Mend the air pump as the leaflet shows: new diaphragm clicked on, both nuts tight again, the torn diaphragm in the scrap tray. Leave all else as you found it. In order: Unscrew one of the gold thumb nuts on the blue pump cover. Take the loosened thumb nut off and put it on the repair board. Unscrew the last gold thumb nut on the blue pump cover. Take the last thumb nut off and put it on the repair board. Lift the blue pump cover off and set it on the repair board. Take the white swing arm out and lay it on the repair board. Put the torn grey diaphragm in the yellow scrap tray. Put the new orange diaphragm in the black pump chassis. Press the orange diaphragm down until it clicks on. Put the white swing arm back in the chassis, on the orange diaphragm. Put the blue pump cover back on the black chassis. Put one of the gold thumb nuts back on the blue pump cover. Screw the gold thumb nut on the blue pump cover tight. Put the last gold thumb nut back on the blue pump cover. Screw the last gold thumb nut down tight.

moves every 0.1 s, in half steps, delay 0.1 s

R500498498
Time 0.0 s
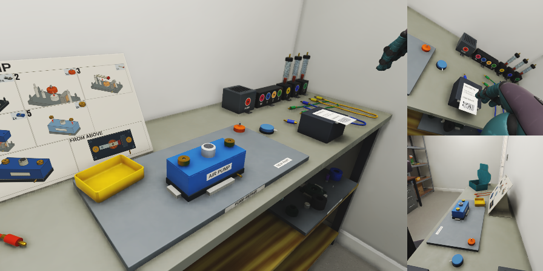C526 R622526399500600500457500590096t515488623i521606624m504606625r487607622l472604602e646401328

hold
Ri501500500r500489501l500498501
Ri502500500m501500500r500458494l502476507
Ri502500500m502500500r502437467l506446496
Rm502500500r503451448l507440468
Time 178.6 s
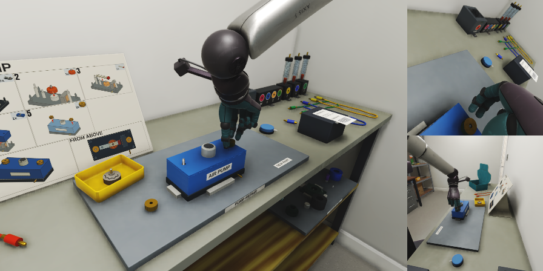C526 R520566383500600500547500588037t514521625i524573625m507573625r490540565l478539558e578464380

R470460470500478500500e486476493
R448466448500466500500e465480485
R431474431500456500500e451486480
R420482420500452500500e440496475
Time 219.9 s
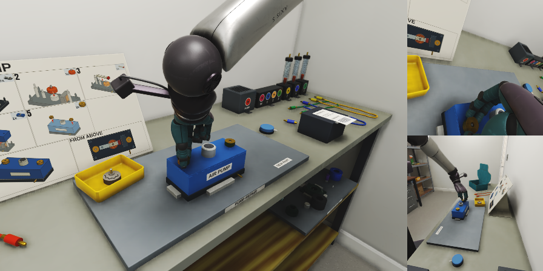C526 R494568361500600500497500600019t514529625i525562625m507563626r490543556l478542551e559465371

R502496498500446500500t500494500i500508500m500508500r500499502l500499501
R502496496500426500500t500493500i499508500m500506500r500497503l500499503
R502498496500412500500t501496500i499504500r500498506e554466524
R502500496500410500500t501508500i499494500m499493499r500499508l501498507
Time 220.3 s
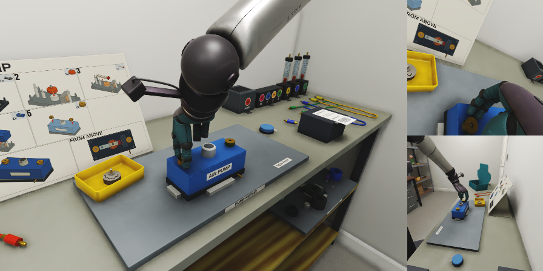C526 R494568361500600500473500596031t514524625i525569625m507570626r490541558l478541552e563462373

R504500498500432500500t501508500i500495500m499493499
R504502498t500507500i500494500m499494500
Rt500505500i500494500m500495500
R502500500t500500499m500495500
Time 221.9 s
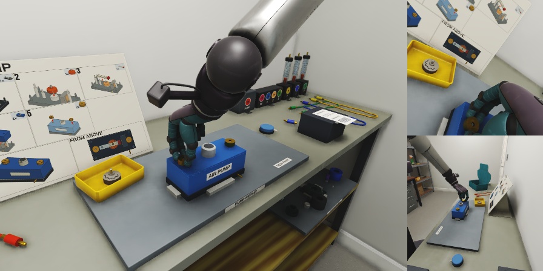C526 R494568361500600500452500588016t513531624i524561625m505563625r491541558l479540553e567460375

R504498500500578500500t508525490r499501499l500501499e457538481
R506498500500558498500
R506498500500534498500
Rt510526490r500501499l500501499
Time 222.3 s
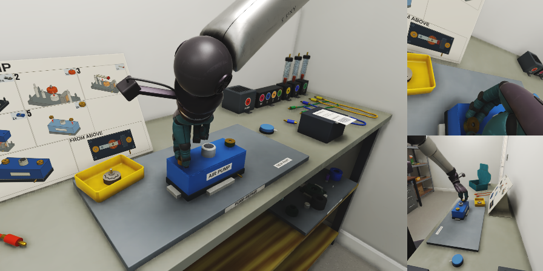C526 R493568361499600500490500600015t511532624i525561625m505563625r490542557l478541552e560465372

hold
hold
Rt511526490
Rt508520494i497492497m500490496
R506496500500494500500t502507498i499497499m500497499
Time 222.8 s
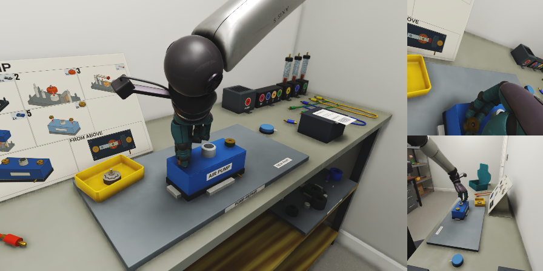C526 R493568361500600500497500600016t513531624i525561625m505563625r490543556l478542551e559466371

R506496500500488500500t498499500i500501500m500501500
R506496500500478500500t499498500i500503500m500503500
R504496500500468500500t500496500i500505500m500505500
R502496498500446500500t502493500i500508500m500506500r500500503l500498504
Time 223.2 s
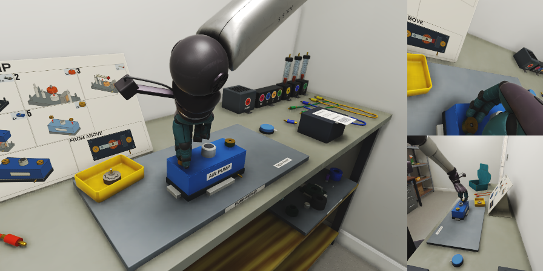C526 R494568361500600500490500599021t511528624i525564625m506565625r490543556l478542551e560465372

R500496496500426500500t503494500i499506500r500499504l500499503e543470519
R502498496500412500500t503497500m501502500r500498507l501498505
R504498496500410502500t502507500i499495500m501495500r500498507l501498506
R504500498500432502500t501507500i500496500m501495500
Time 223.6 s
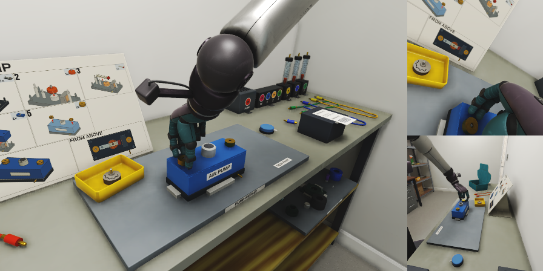C526 R494568361500600500447500585030t515524624i524569625m506569625r490540563l479539557e568459375

R504502498i500496500m500495500r500500503l500500503
Rt500505500i500496500m500495500
Rt500499500i500496500m500495500
R502500500500498500500t500499500i500495500m500500499
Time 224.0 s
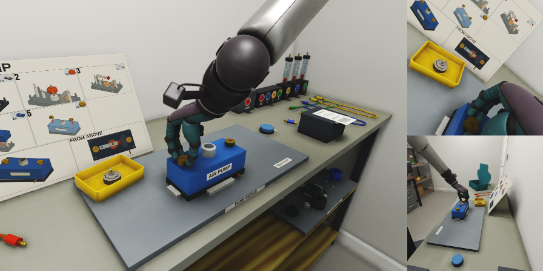C526 R494568361500600500434500575020t515529625i524564625m507564626r490540566l479539560e571457376

Rt500505499i500499500m500497499
Rt501517495i499495498m499493497r500500498l500500498
Rt502521494i498493498m499491497r500500497l501500497
Ri498492497r500500497
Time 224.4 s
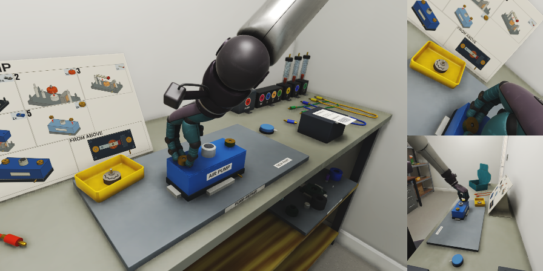C526 R494568361500600500433500574018t515530624i524563625m506563625r490540565l478539559e571457376

Rr500500497l501501497
R502498500500504500500t502518494r500500497
R504498500500524500500r500500497l500500498e488514497
R502498500500548500500r500500497l500500498
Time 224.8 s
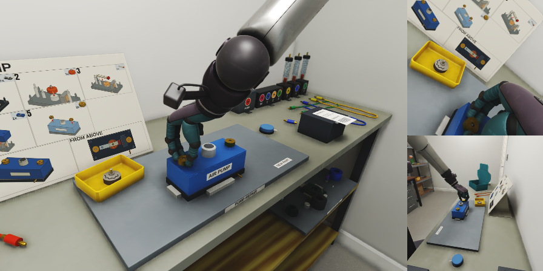C526 R494568361500600500434500575017t515530624i523562625m506562625r490540561l479540555e571457376

R502498500500566500500
R502498500500576500500r500501497l500501498e455532483
R504498500500580500500t504519494m500490496l500501498
R506498500500578500500t506521493i499492498m500489496
